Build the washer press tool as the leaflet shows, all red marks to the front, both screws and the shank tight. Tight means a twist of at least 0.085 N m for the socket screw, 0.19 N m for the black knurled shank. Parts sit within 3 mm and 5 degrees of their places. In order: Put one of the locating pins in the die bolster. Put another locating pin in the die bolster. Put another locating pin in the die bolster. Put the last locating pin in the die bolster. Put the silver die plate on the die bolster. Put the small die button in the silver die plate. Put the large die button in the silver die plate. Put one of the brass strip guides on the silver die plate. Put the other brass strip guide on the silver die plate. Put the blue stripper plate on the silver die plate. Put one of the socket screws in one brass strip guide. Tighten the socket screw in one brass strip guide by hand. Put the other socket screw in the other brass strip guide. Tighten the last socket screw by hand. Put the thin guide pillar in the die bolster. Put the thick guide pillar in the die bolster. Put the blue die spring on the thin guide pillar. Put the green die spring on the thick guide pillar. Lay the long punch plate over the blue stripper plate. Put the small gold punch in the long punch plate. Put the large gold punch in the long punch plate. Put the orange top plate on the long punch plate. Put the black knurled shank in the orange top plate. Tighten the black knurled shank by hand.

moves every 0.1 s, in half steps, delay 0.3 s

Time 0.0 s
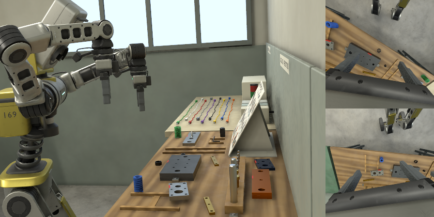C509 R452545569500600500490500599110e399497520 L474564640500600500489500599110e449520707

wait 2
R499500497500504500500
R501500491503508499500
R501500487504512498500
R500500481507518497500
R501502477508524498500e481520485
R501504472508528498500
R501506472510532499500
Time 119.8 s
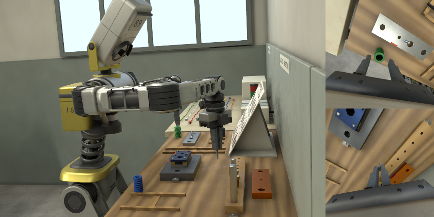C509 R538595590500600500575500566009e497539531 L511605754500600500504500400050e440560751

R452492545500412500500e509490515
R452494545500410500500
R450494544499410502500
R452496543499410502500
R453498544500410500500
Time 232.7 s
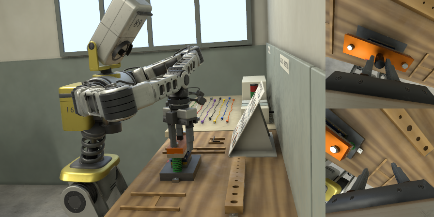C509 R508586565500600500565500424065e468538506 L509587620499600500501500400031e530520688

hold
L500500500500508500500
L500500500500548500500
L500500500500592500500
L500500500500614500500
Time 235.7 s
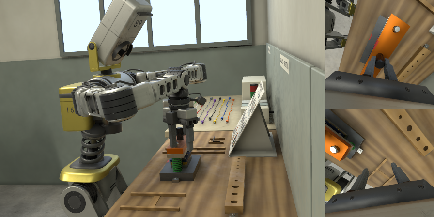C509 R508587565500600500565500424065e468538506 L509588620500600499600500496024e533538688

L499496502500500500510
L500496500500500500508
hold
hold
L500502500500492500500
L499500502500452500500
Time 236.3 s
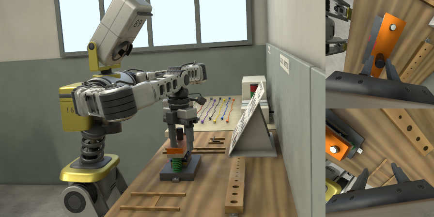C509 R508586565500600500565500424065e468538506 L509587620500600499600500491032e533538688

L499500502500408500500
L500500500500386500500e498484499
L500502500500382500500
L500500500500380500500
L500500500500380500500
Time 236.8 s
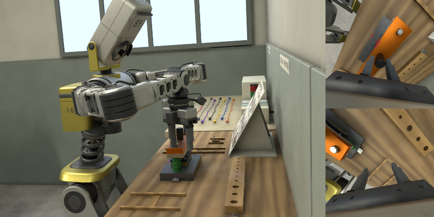C509 R508587565500600500565500424065e468538506 L509587620500600499597500525032e533537688

L500500500500382500500e498486499
L500500500500382500500
L500500500500382500500
L500500500500382500500e497484501
L500500500498382499500
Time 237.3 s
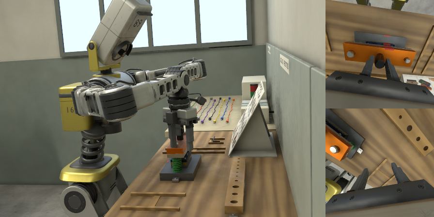C509 R508587565500600500565500424065e468538506 L509587620501600500522500597032e533533688

L500500500498380499500
L500500500500380500500
L500500500500382500500e497482501
L500500500500382500500
L500500500500382500500
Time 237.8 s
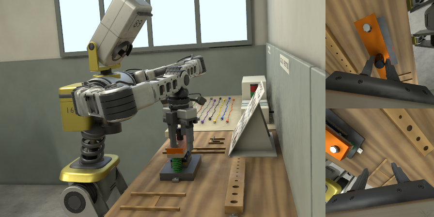C509 R508586565500600500565500424065e468538506 L509587620501600500424500565032e532530688

L500500500500382500500
L500500500500382500500e494478501
L500500500500382500500
L498500499500382500500
L498500499500382500500
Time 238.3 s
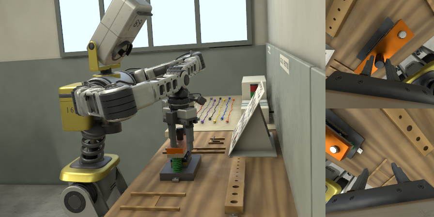C509 R508586565500600500565500424065e468538506 L509587620500600501407500463032e532526688

L500500500501382498500
L500500500500380500500
L500500500500388500468e491476499
L500500500500430500500
L500500500500474500500
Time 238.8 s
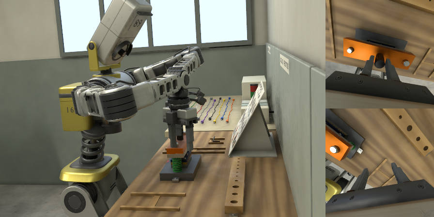C509 R508586565500600500565500424065e468538506 L509587620499600500490500401032e530520688

hold
L500500500500508500500
L500500500500550500500
L500500500500592500500
L500500500500614500500
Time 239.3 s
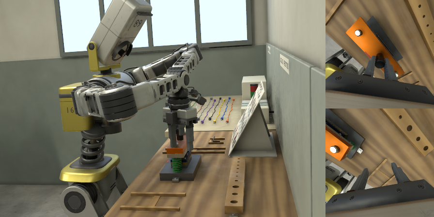C509 R508586565500600500565500424065e468538506 L509588620499600500542500409024e529517688

L500500500500618500500
L500500500500618500500e506516499
L500500500500618500500
L500500500500620500500
L500500500500620500500
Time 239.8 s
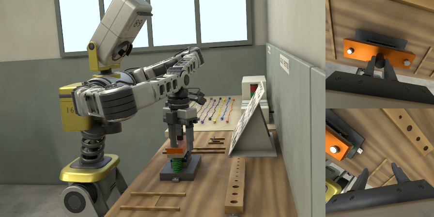C509 R508586565500600500565500424065e468538506 L509588620499600500466500406024e531522688

L500500500500618500500
L498500499500618500500e503512499
L498500499500618500500
L498500499500618500500
L498500499500620500500
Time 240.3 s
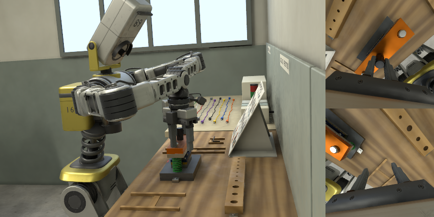C509 R508587565500600500565500424065e468538506 L509588620500600501401500486024e532527688

L498500499500620500500
L498500499500618500500e501510498
L498500499502618501500
L498500499502620501500
L498500499500620500500
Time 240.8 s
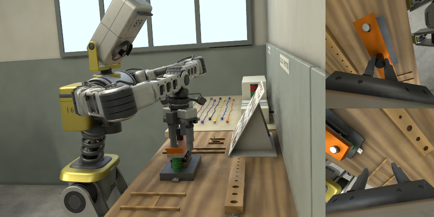C509 R508586565500600500565500424065e468538506 L509588620501600500442500581024e533531688

L498500499500618500500
L497500501500618500500e499506497
L497500501500618500500
L497500501500618500500
L497500501500620500500
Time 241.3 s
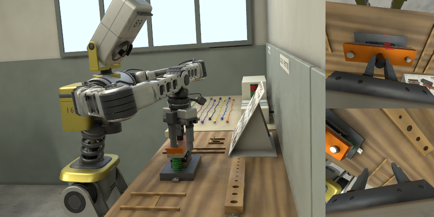C509 R508586565500600500565500424065e468538506 L509588620501600499545500589024e533535688

L497500501500612500510
L499500502500570500508
L500500500500526500500
hold
L500502500500492500500
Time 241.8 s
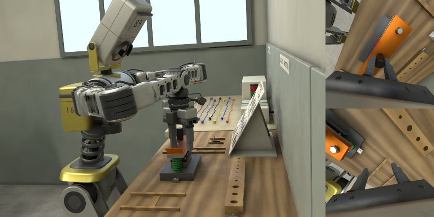C509 R508586565500600500565500424065e468538506 L509588620500600499600500503032e533538688

L500500500500452500500
L500500500500408500500e498484499
L500500500500386500500
L500500500500382500500
L500500500500380500500
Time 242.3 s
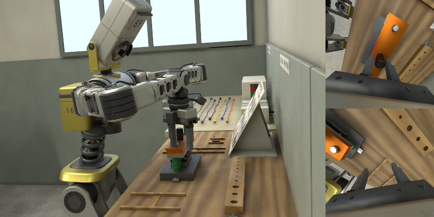C509 R508586565500600500565500424065e468538506 L509588620500600499600500506032e533538688

L500500500500380500500
L500500500500382500500e498486499
L500500500500382500500
L500500500500382500500
L500500500500382500500
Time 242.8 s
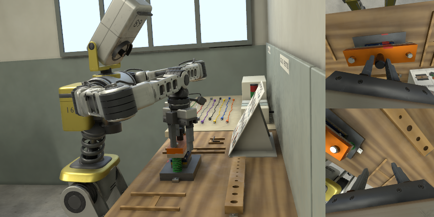C509 R508587565500600500565500424065e468538506 L509588620501600500543500590032e533535688

L500498500500382500500e497482501
L500500500500382500500
L500500500500380500500
L500500500498380499500
L500500500498382499500e496480502
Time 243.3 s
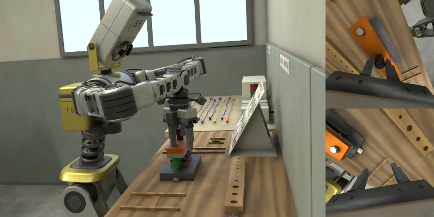C509 R508587565500600500565500424065e468538506 L509588620501600501440500580032e533531688

L499500502500382500500
L500500500500382500500
L500500500500382500500
L500500500500382500500
L500500500500382500500e493478500
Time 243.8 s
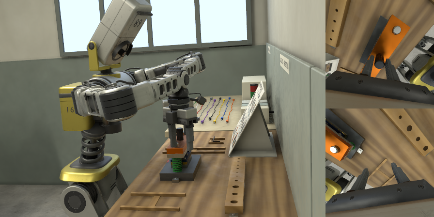C509 R508586565500600500565500424065e468538506 L509588620500600500401500484032e532526688

L500500500500382500500
L500498500500382500500
L500500500500380500500
L500500500500388500500
L500500500500430500500
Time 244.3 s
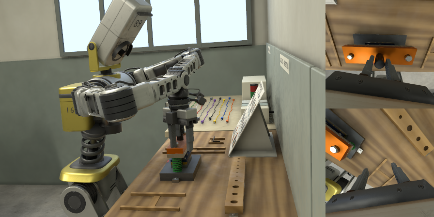C509 R508587565500600500565500424065e468538506 L509588620499600500469500405032e530522688

L500500500500474500500
hold
hold
L500500500500502500468
hold
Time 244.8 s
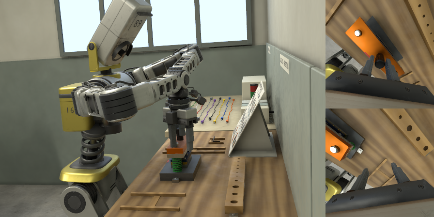C509 R508586565500600500565500424065e468538506 L509588620499600499542500409032e529518688

hold
hold
L500500500500508500500
L500500500500548500500
L500500500500592500500e504510500
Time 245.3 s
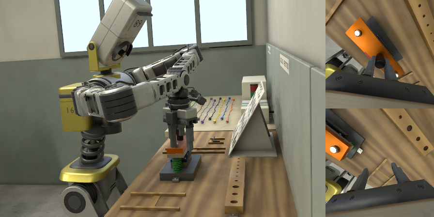C509 R508586565500600500565500424065e468538506 L509588620499600500542500409024e529518688

L500500500500614500500
L500500500500618500500
L500500500500618500500
L500500500500618500500
L500500500500618500500
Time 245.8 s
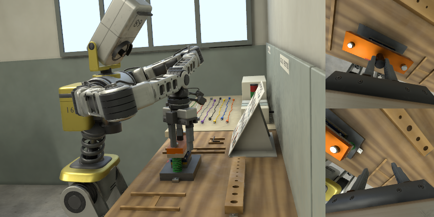C509 R508586565500600500565500424065e468538506 L509588620499600500487500401024e530521688

L500500500500618500500
L500500500500618500500e503512499
L498500499500620500500
L498500499500620500500
L498500499500618500500
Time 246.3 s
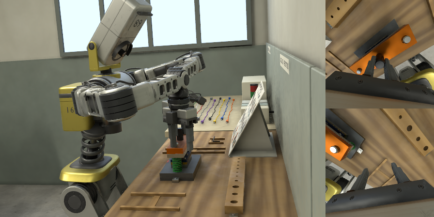C509 R508586565500600500565500424065e468538506 L509588620500600501406500465024e532527688

L498500499500618500500
L498500499500618500500e501510498
L498500499500620500500
L498500499500620500500
L498500499500618500500
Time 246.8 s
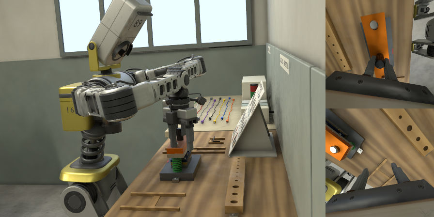C509 R508586565500600500565500424065e468538506 L509588620501600500425500567024e533531688

L498500499500618500500
L498500499500620500500e501508498
L498500499500620500500
L497500501500618500500
L497500501500618500500
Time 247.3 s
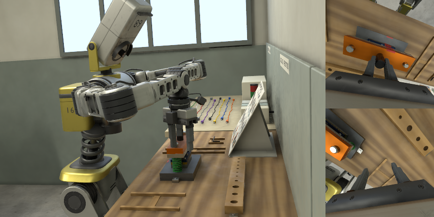C509 R508586565500600500565500424065e468538506 L509588620501600500525500597024e533535688

L497500501500618500500
L497500501500612500510
L499500502500572500508
hold
hold
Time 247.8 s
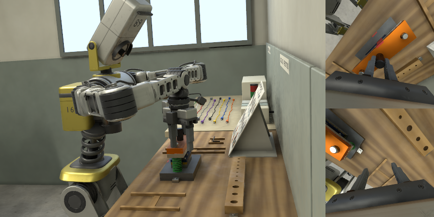C509 R508587565500600500565500424065e468538506 L509588620500600499597500523024e533538688

L500500500500492500500
L500500500500452500500e498488496
L500500500500408500500
L501500498500386500500
L501500498500382500500
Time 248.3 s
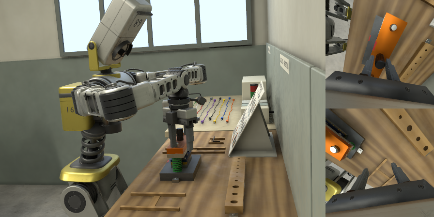C509 R508586565500600500565500424065e468538506 L509588620500600499600500493032e533539688

L500500500500380500500
L500500500500380500500e498484499
L500500500500382500500
L500498500500382500500
L499500502500382500500
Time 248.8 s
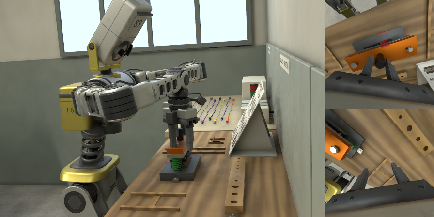C509 R508586565500600500565500424065e468538506 L509588620501600499561500579032e533536688

L500500500500382500500e497482501
L500500500500382500500
L500500500500382500500
L500500500500382500500
L500500500498380499500
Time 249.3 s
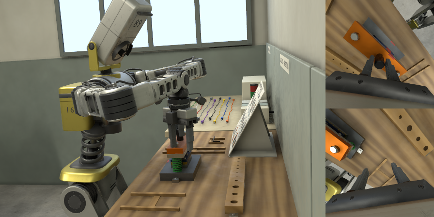C509 R508587565500600500565500424065e468538506 L509588620501600501459500591032e533532688

L500500500498380499500
L500500500500382500500e496480500
L500500500500382500500
L500500500500382500500
L500500500500382500500
